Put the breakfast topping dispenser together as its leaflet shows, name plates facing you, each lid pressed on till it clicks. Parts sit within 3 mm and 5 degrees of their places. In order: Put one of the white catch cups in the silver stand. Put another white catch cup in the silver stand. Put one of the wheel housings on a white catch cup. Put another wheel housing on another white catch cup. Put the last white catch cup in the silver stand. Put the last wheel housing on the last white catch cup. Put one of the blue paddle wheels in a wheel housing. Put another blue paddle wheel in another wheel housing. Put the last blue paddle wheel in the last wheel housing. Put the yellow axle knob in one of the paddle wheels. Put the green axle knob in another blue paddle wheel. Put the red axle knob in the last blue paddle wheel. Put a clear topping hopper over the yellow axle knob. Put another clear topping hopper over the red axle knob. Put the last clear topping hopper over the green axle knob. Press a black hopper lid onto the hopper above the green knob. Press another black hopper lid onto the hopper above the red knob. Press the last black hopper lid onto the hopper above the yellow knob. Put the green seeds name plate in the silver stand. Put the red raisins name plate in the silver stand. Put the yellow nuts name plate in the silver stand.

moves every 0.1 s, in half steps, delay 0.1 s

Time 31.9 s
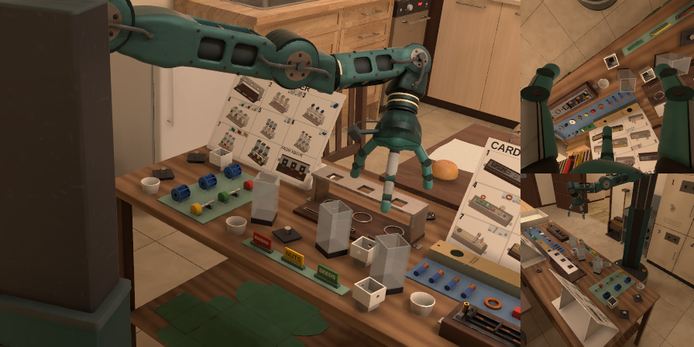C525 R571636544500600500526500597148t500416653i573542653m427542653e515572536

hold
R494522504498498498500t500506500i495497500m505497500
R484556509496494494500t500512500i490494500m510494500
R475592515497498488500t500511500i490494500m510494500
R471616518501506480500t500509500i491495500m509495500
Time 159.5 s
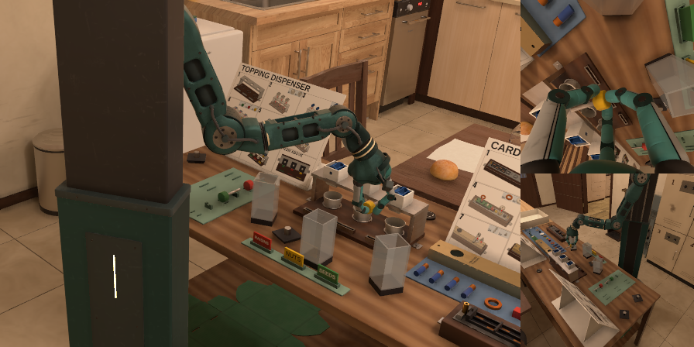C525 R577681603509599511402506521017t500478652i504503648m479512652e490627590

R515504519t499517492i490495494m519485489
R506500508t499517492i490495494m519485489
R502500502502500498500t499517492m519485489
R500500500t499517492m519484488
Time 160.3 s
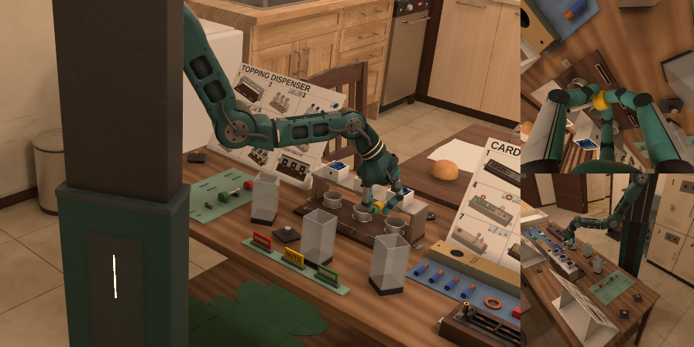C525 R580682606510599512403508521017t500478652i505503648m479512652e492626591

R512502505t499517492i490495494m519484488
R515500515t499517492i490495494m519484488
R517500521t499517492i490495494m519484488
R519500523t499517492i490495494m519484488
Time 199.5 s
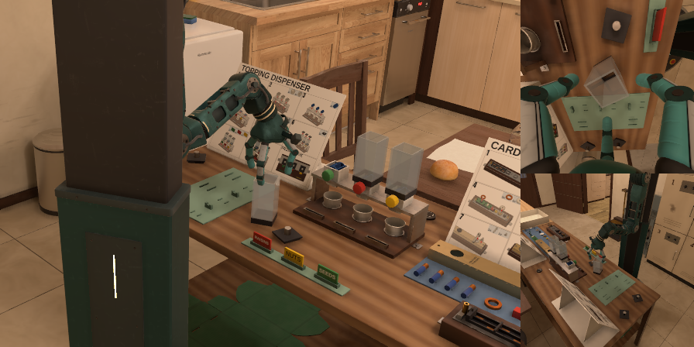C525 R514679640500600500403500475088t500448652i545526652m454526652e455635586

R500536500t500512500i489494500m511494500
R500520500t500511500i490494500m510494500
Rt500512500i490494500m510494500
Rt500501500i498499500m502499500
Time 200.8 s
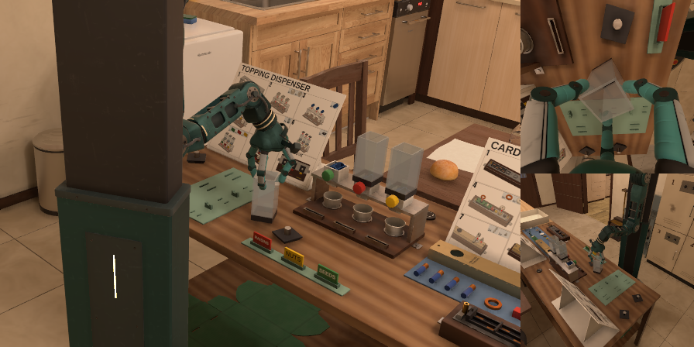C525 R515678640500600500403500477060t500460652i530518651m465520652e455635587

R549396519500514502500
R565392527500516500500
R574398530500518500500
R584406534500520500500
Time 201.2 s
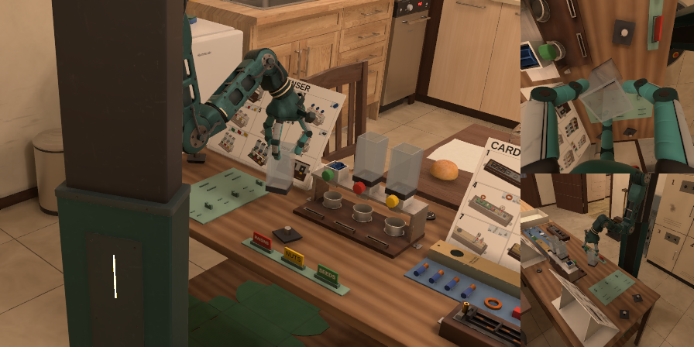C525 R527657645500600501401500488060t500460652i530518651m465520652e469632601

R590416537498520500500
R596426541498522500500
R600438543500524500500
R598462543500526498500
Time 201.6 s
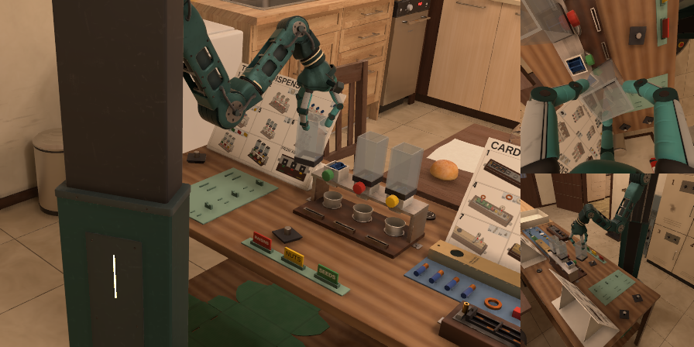C525 R547642653499600500400499504060t500460652i530518651m465520652e489620617

R588488539500526498500
R564516529500520498500
R537538516500514498500
R514546507500508498500
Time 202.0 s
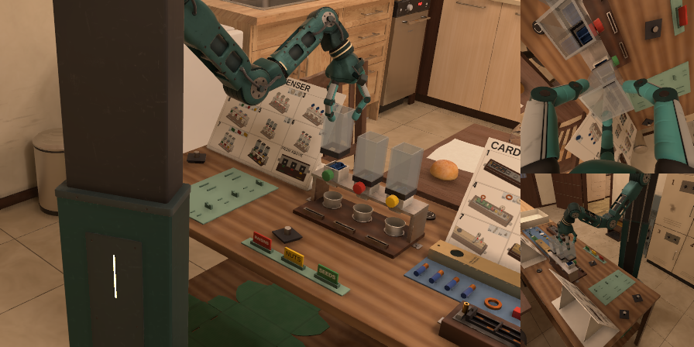C525 R561643659499600500402499519060t500460652i530518651m465520652e498612623

R502538502
R498524500
hold
Rm515490495
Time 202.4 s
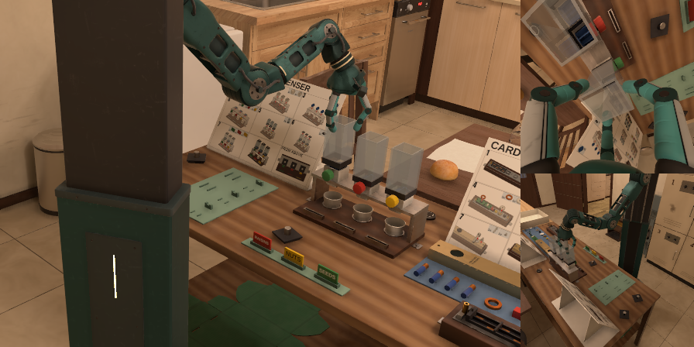C525 R562649659500600500402500520060t500460652i530518651m465520652e497613622

Rm515490495
Rm515490495
R500500500502502500500m515490495
R500502498502504498500m515489495
R500506498m515489495
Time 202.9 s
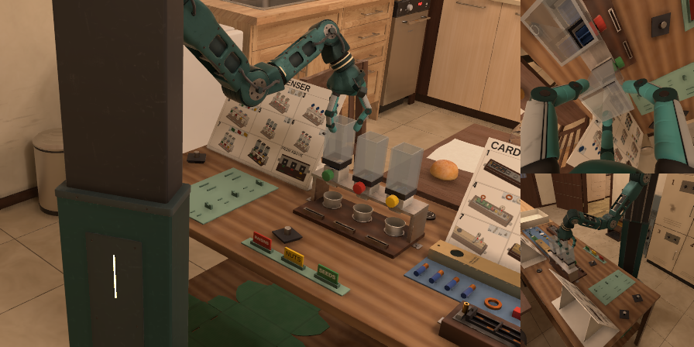C525 R562649659500600501402500522060t500460652i530518651m465520652e497613622

R500510500500502500500m515489495
R500510500m515489495
R500510500i491494497m515489495
R500510500m515489495
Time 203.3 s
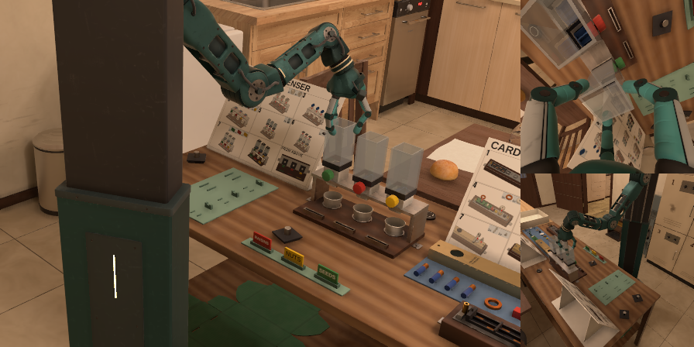C525 R562651659500600501403500523060t500460652i530518651m465520652e497613622

R500510500m515489495
Rm515489495
R498502500m515489495
Rm515489495
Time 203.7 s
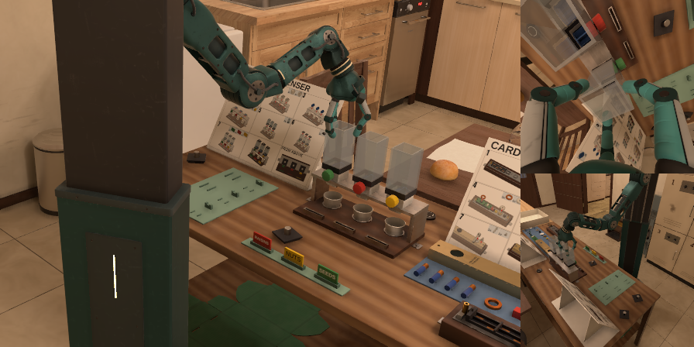C525 R562653659501600501403500523060t500460652i530518651m465520652e496614622

Rm515489495
Rt500489500i506503500m493504500
Rt500488501i508505501m492505501
Rt500486501m492505501
Rt500490500i508505501m492505500
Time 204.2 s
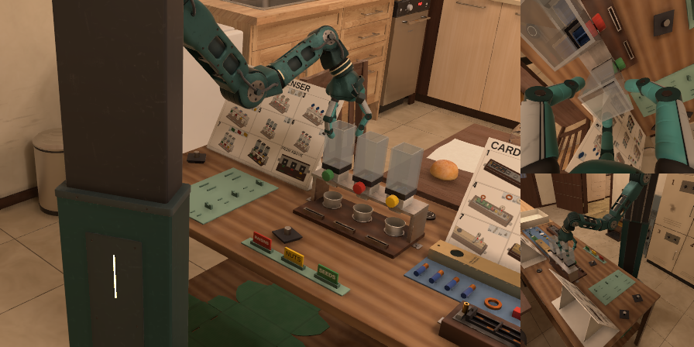C525 R562653659500600501403500523077t500449653i537521652m459524653e496614622

Rt500497500i508504501
Rt500501500i507504500m498501500
Rt500503500
hold
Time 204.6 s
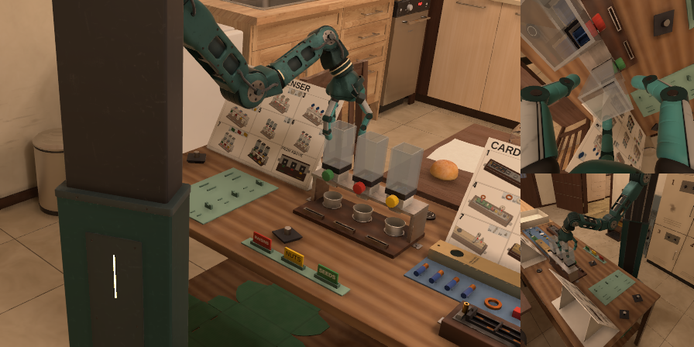C525 R562653659500600501403500523088t500447653i544526652m455526653e496614622

hold
hold
R500476500t500505500i495497500m505497500
R500450500t500511500i490494500m509495500
R492438502500494500500t500512500i490494500m510494500
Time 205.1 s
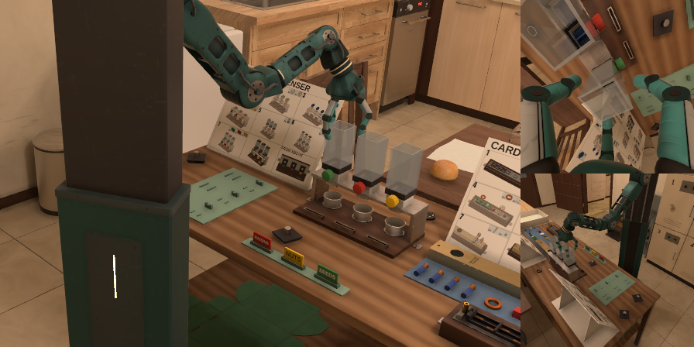C525 R562650659501600501403500523083t500450653i543525652m457525653e497613623

R476444505498486500500t500512500i490494500m511494500
R445460517500478500500t500503499i497498499m504498499
R415478526500472502500t500508498i490494498m511494497
R393500532498470502500t500504500i497498500m503498500
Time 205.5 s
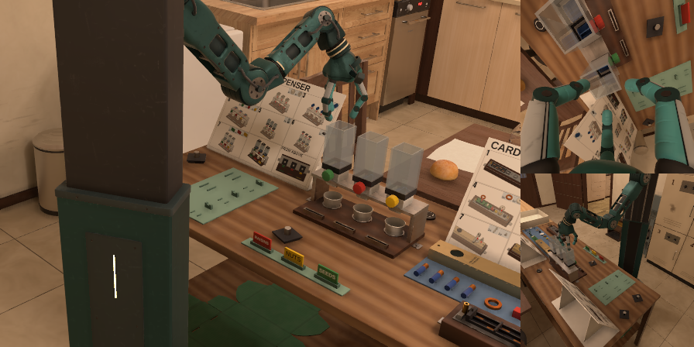C525 R554640662501600501401501511060t500462652i533519652m467519652e493615624

R386514534498472500500t500504500i496498500m505497499
R382526534500474500500t500509498i490494497m511494497
R384530534500474502500t500501500i498499500m502499500
R386536534500474502500t500498501i502501501m497502501
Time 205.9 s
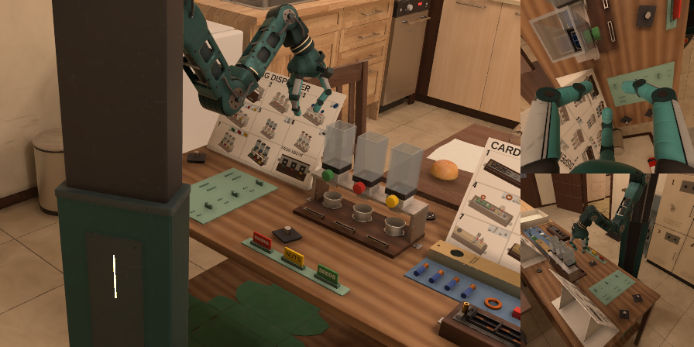C525 R530643669501600500400501491041t500470651i525514650m476514650e478622622

R388538534500476502500
R388542534500476502500
R388542534500476502500m498501501
R390544534500478502500
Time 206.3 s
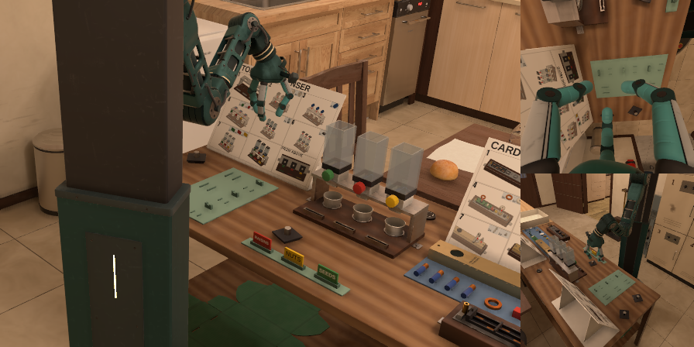C525 R507651676500600500404500473051t500466652i529517652m471517652e466627618

R390546534500478502500
R392550534500478502500
R392552536502478502500
R392554536502478502500
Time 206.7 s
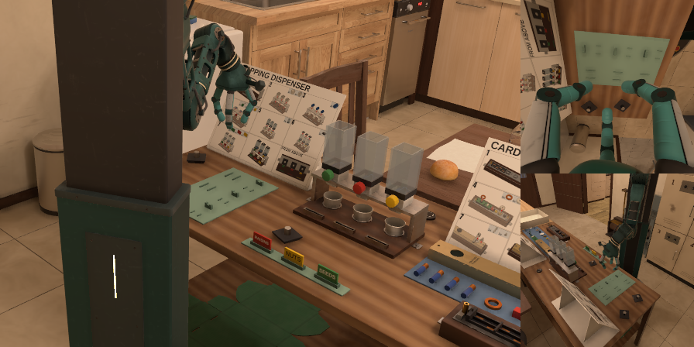C525 R483661684500600500409500458052t500466652i529517652m470517653e457629616

R394554534500476500500
R395558531500476500500
R398562533502478502500
R402568533502476502500
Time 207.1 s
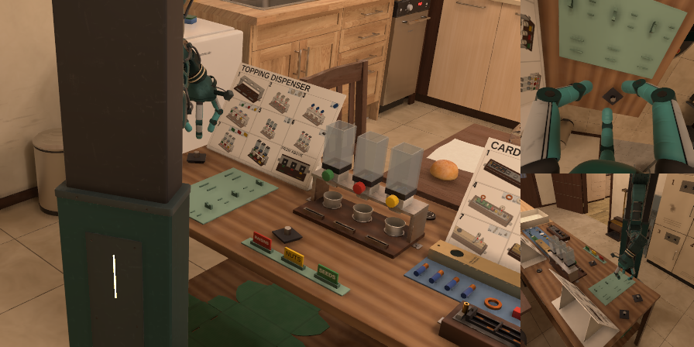C525 R461673691501600500418500443052t500466652i529517652m470517653e450629617

R407572531502476502500
R419578526502476500500
R437580521502478500500
R465568512500484502500
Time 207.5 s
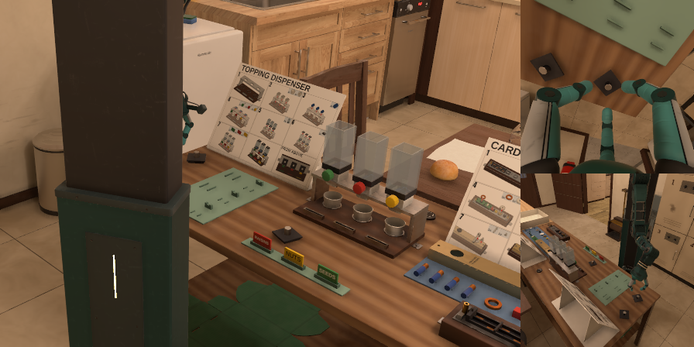C525 R443689697501600500429501430052t500466652i529517652m470517653e444626621

R486550505500492502500
R498528502
hold
hold
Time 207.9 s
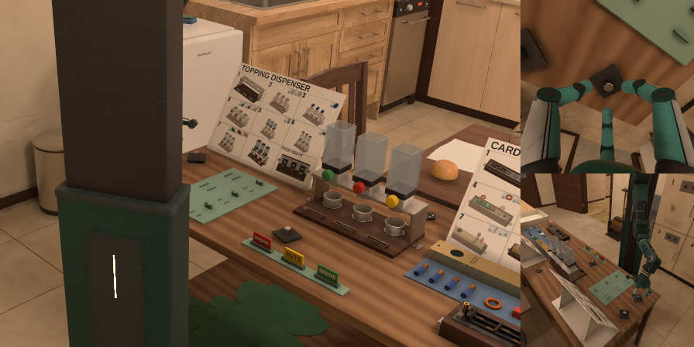C525 R439698698500600500433500426052t500466652i529517652m470517653e444625623

hold
R502516498t500503500i498499500m503498500
R502532496t500505500i496498500m505497500
R502536496t500505500
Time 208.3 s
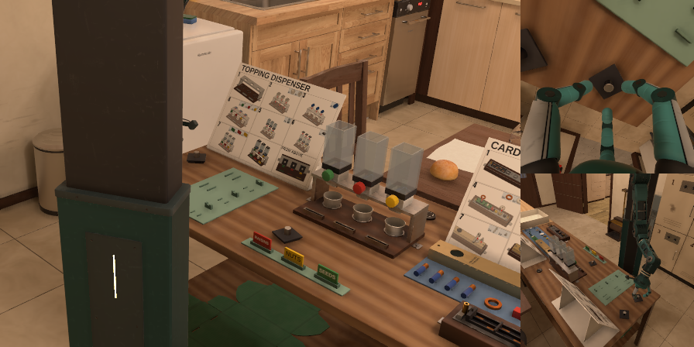C525 R440700698500600500433500426049t500467652i529516652m471517653e444625623

R500526498t500505500i496498500m505497500
R500514500t500505500i496498500m505497500
Rt500505500m505497500
R500500500t500505500i496498500m505497500
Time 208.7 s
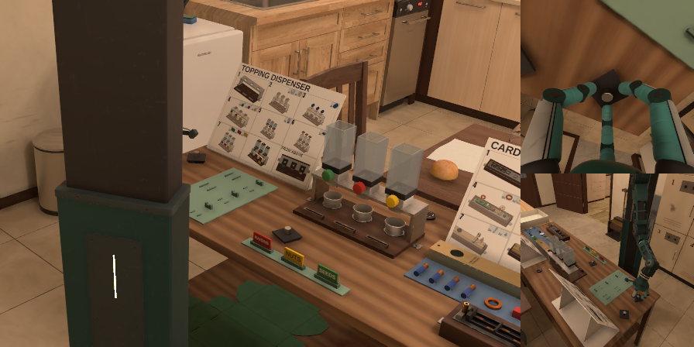C525 R440705697500600500433500426037t500474652i524514652m477513653e443625624

Rt500505500i496498500m505497500
Rt500505500m505497500
Rt500505500i496498500m505497500
R500500500500498500500t500505500i496498500m505497500
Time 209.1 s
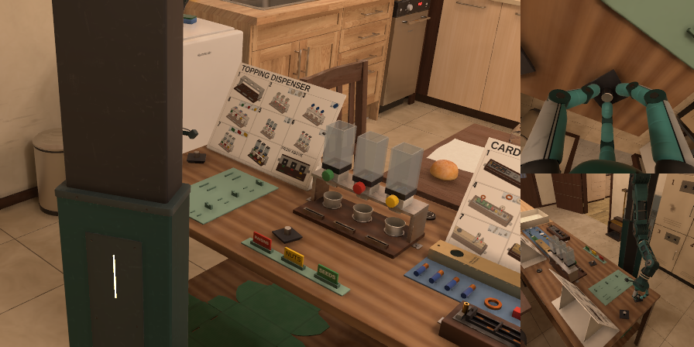C525 R440705697500600500433500426025t500480652i520512652m483510653e443625624

Rt500505500m505497499
Rt500505500i496498500m505497499
Rt500503500i496498500m503498500
Rt500499500m501500500
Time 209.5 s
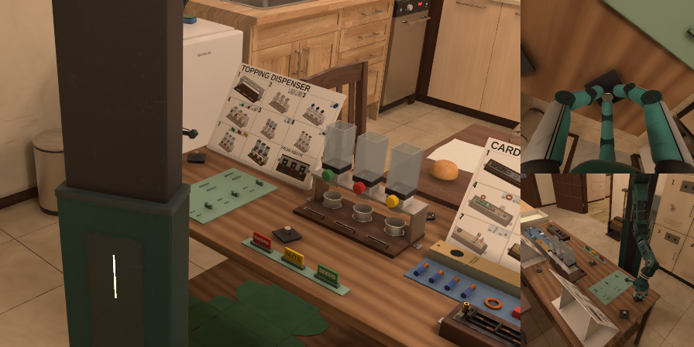C525 R440705697500600500433500426016t500485653i516509652m487507653e443625624

Ri496498500
Rt500505498i497498498m506497497
Rt500512495i489494494m514492493
Rt500514493i486492491m517490490
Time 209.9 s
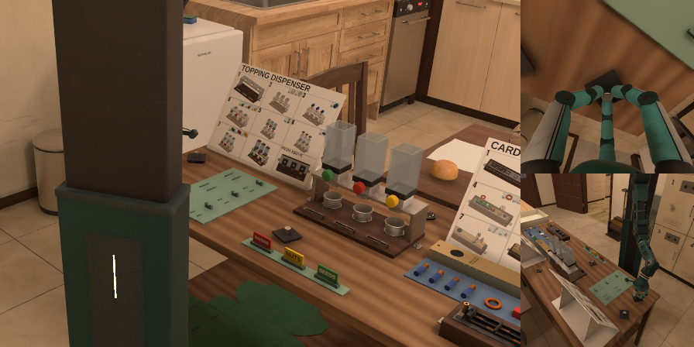C525 R440705697500600500433500426013t500485653i514508652m488507653e443625624

Rt500513494
Rt500512494
Ri487493493
hold
hold
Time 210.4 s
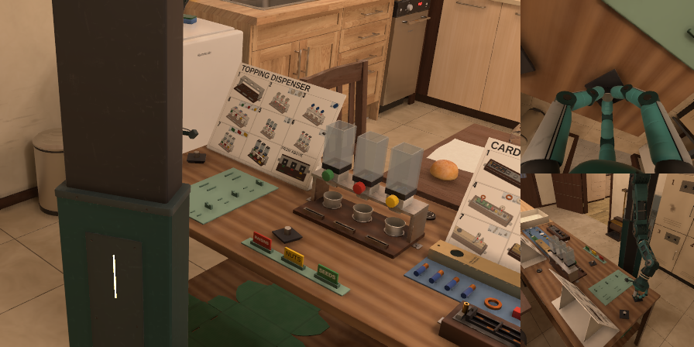C525 R440705697500600500433500426012t500486652i513508652m488507653e443625624

R506472500500504500500
R514442497500508500500
R540420490500514500500t500513494i486492492m517491490
R565412481500518498500t500514493i484491491m519490489
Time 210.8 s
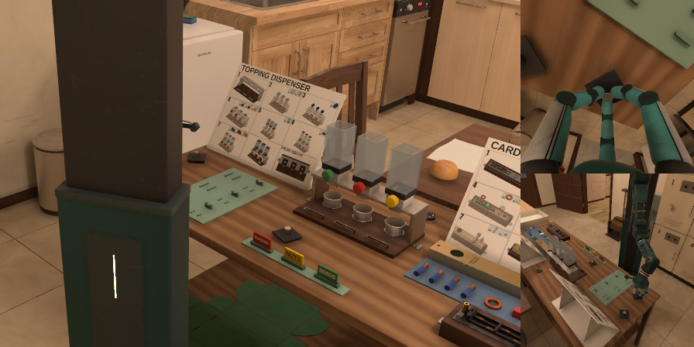C525 R443695697500600501429501429012t500486652i513508651m488507653e445627620

R583412476500520498500t500516492i482490489m521489487
R593418473498520500500t500517491i481490489m521489486
R599424473498520500500m521489486
R601426473498520498500m521489486
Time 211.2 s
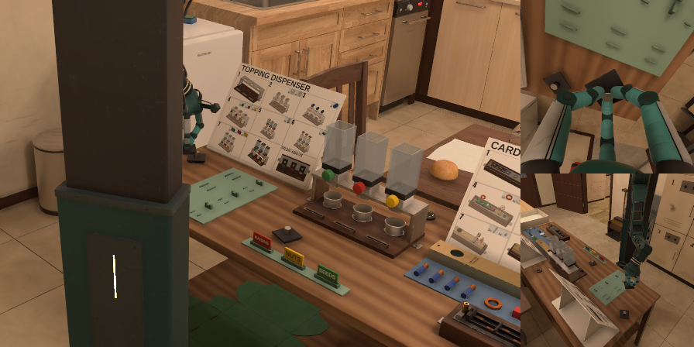C525 R462677691500600501420501440011t500486652i513508651m489507652e452629615

R603430471498520498500
R603432471498520500500
R605434471500520500500i482490489m521489486
R605436471500520498500m521489486
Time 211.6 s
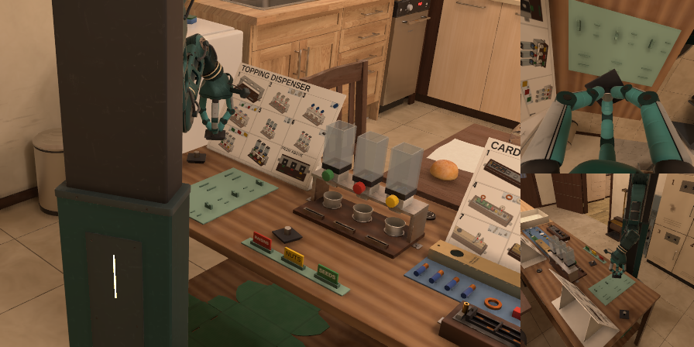C525 R483663685500600501412500452011t500486652i513508651m489507652e458629615

R605438469498520498500m521489486
R605440469498522498500m521489486
R607440468500522498500m521489486
R609442468500522500500i482490489m522489486
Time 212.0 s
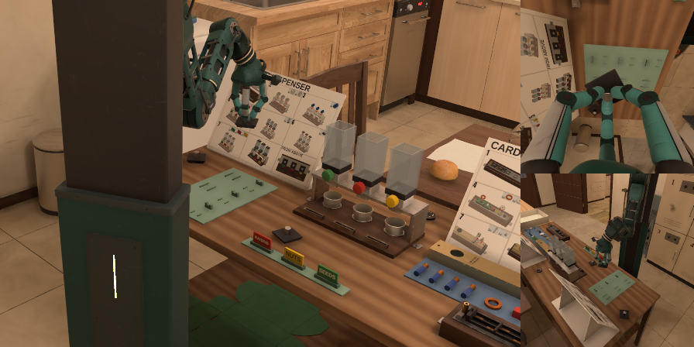C525 R505650678501600500406501467011t500486652i513508651m489506652e467627619

R609444468500524500500i482490489m522490486
R609446468498524500500t500512494i487494493m516493491
R610450466498524498500i487494493m516493491
R612452466500526498500i487494493m516493491
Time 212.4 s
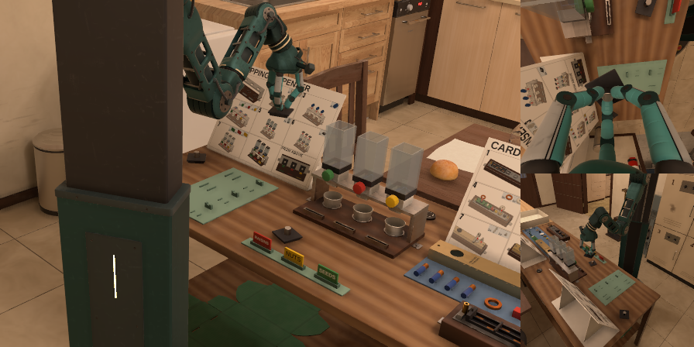C525 R528639671500600500401500483012t500486652i513508652m489507652e481620624

R612456464500528498500t500513494i486493493m517493490
R612462464500530500500t500512494i487494493m516493491
R608478466500530500500t500513494i486493493m517493490
R597496469500530500500t500515492i484492491m519492488
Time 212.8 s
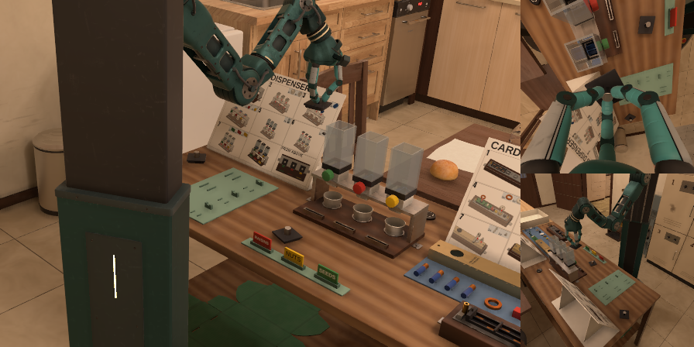C525 R551631663500600500400500504012t500486652i513508652m489507652e495612626

R571518476500528498500t500516492i482491490m521491487
R543536488502522498500t500517491i481490489m522490486
R518544495500512498500i482490489m522490486
R504538500500504498500i482490489m522490486
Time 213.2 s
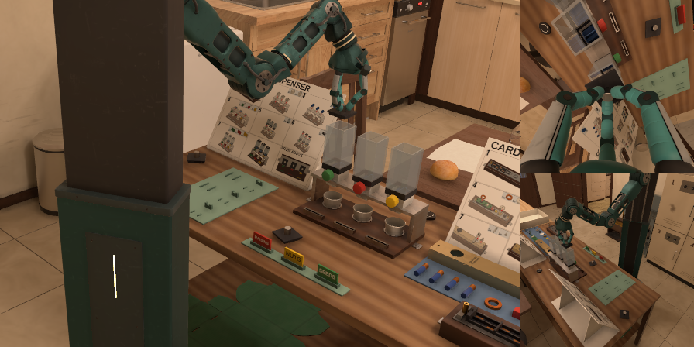C525 R562637660499600500402499520011t500486652i513508652m489506652e500609625

R498524500t500515493i485492492m519492489
Rt500512494i487494493m516494491
Ri487494493m516494491
Ri487494493m517494491
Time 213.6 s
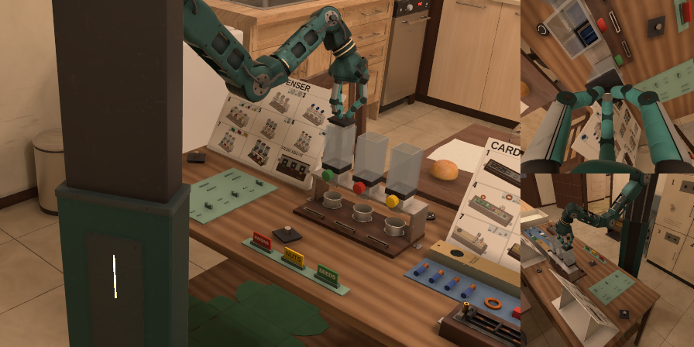C525 R562640660500600500402500520012t500486652i513508652m489507652e499610624

Ri487494493m517494491
R498500502500502498500i487494494m517494491
R498502502500502496500i487494494m517494491
R498506502i487494494m517494491
R498510500i487494493m517494491
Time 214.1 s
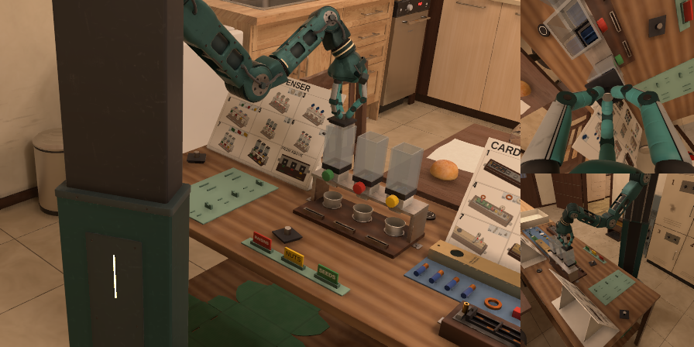C525 R562641660502600500402502521012t500486652i513508652m489507652e498611624

R498510500i487494493m517494491
R500510500i487494493m517494491
R500510500i487494493m517495491
R500512500i487494493m517495491
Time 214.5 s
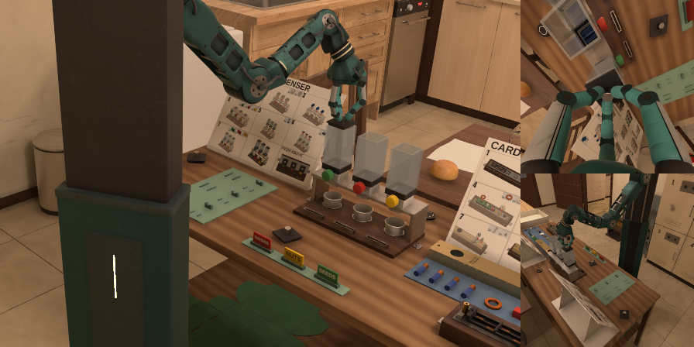C525 R562643660502600500402502521012t500486652i513508652m489507652e498612624

R500510500i487494493m517495491
R498512500t501513493i486493492m518494490
R498516500t501515492i484492491m520493488
R500518502t501517491i483491490m522492487
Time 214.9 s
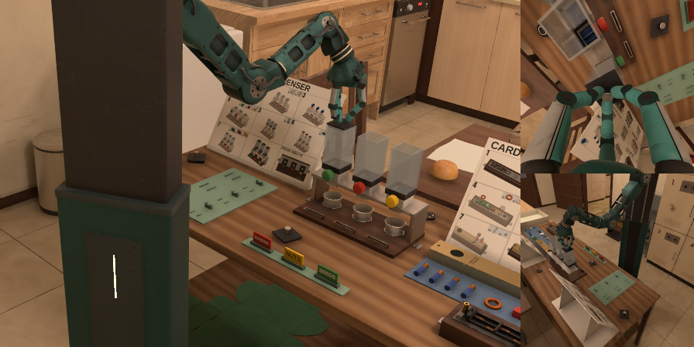C525 R562644660503600501402502521012t500486652i513508651m489506652e497612623

R500522500t501517491i482491490m522492487
R498526500t501517491i482491490m522492487
R498530500i482489489
R498532502
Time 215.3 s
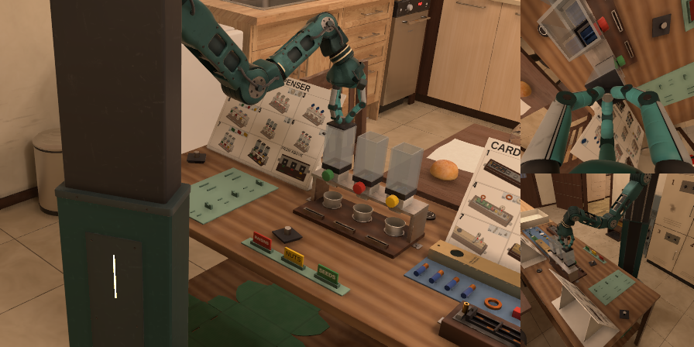C525 R562644660503600501402503521011t500486652i513508651m489506652e497612623

R500532502
R504504504500500500500
hold
hold
